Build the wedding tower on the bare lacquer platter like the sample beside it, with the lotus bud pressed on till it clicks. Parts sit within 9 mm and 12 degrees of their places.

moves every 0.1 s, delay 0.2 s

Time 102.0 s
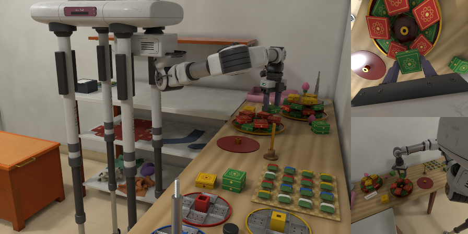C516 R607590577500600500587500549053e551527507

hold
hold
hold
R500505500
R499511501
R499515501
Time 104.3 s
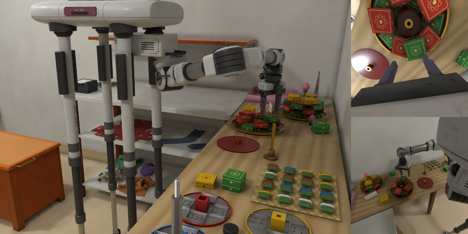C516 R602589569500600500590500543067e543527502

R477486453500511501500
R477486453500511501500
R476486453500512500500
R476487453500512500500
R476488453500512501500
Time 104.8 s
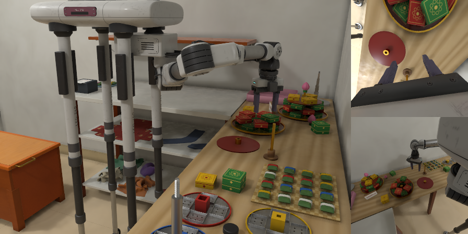C516 R589581544500600500597500522067e516525492

R477490452500512501500
R476492452499512500500e458499501
R476497452499512500500e460502502
R476502452500512500500e463505503
R476509452500511501500
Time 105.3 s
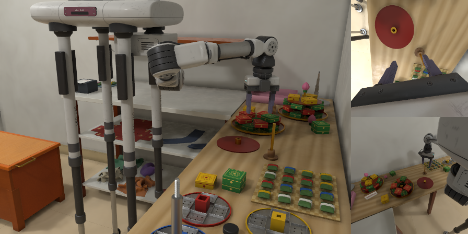C516 R576575519500600501600500500067e491525490

R476513453500511501500
R477517454500512500500
R477518454499512500500
R477519454499511500500
R477519455499511500500
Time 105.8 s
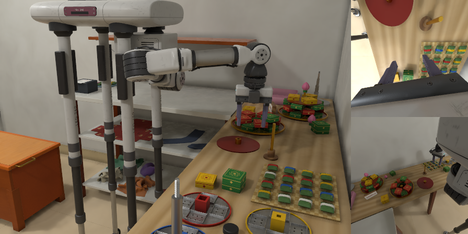C516 R562580493500600501598500478067e473530492

R477519455500511500500
R478519456500511500500
R481517462500509500500
R485515470499507500500
R490514480499505501500
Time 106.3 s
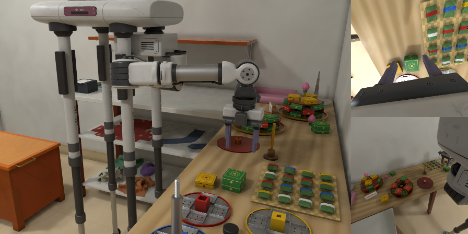C516 R550590469500600501591500458067e463537493

R494515488499503500500
R498516495500501500500
R500514499
R501510500
R500507501
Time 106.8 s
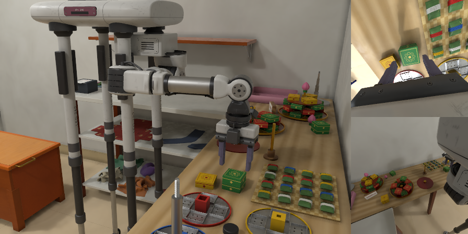C516 R544599459500600501587500451067e462541493

hold
hold
hold
R500504500499501500497
R500509500499501500496
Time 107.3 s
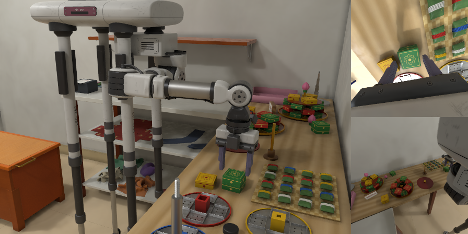C516 R545602460500600501587500451067e462543493

R500511500
R500511500
R500508500500500500497
R500504500
R500501500500500500497
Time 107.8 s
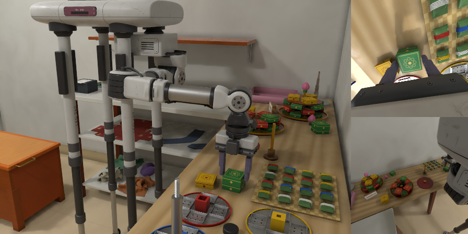C516 R544607460500600500587500450060e461545493

hold
R500500500500500500497
hold
R500498500500500500497
R501488502
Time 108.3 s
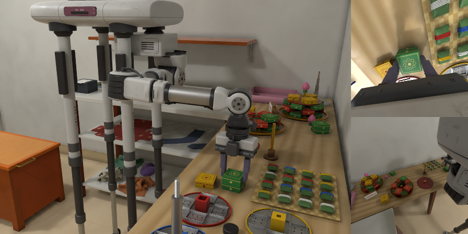C516 R545607460500600500587500450055e461545493

R503477507
R508475523500502500500
R513480539
R516484548500502500500
R516486551500503500500
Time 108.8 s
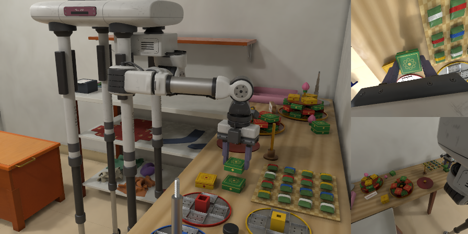C516 R548598469500600500586500449053e462540494

R516488551500503500500
R517489551500503500500
R517490552501503500500
R517490552501503499500
R517491551501502499500
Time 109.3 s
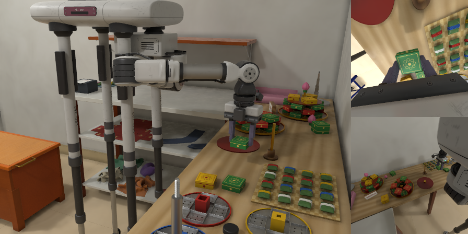C516 R557591496500600499583500444053e468533493

R517491551501502500500
R517493552501503500500
R517494552500503500500
R517494552500503500500
R517495552501503500500e545495498
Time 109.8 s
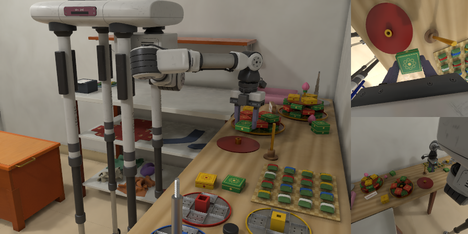C516 R566587521500600500580500440053e480527491

R517496552501503500500e549504497
R518497552e552499502
R518498553500502499500e553493508
R517498553500503499500e557503509
R516499552501503500500e557505513
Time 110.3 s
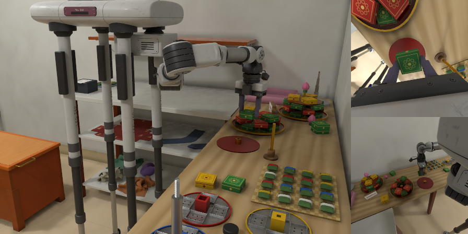C516 R576585549500600499578500437053e505524490

R516500549501503500500e553497519
R514500543e545497520
R511501534500502500500e539510515
R508506522e528515509
R505510513
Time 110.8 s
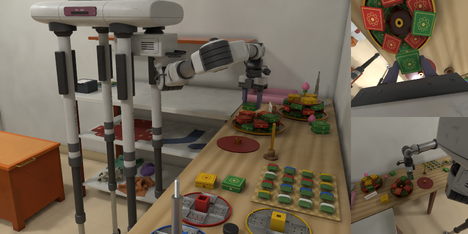C516 R585585576500600499574500433053e538524500

R501513506
R500513501
R500510499
R500506499
R500502500
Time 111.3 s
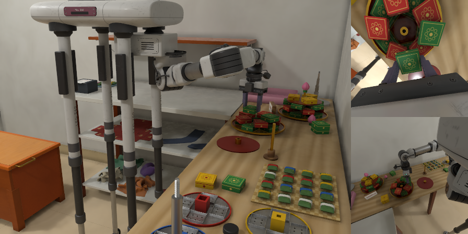C516 R586591579500600499574500432053e543528501

hold
R500500500
hold
R500501500
R500505501
R500510502500501500500
R500514501
R500514500
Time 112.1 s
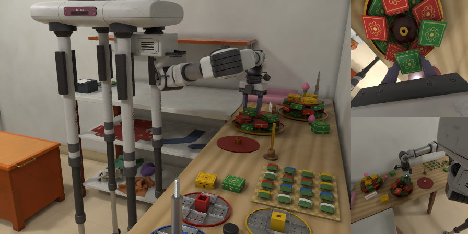C516 R586593579500600500574500432053e543529501

R500511500
R500507501500500500513
hold
hold
hold
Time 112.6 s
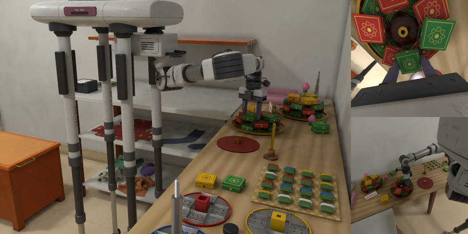C516 R586599580500600499573500432053e545531501

hold
hold
R499488498
R498476493501499500500
R493476477
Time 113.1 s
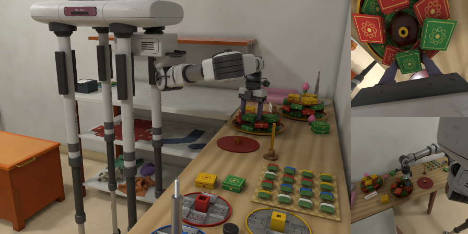C516 R586599580500600500573500432066e545531501

R487484460500498500500
R484492450500497500500
R483497448500497500500
R483500448499497500500
R483501447499497500500
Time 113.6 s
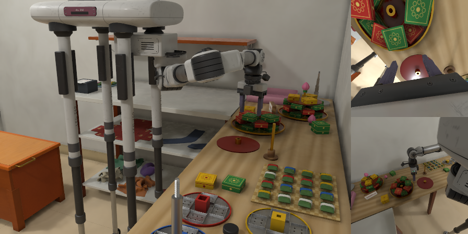C516 R580590562500600501575500434066e527530493

R483501447500497500500e446516490
R483502448500497501500e449517493
R483503448499497501500
R483503448499498500500
R483503448500498500500
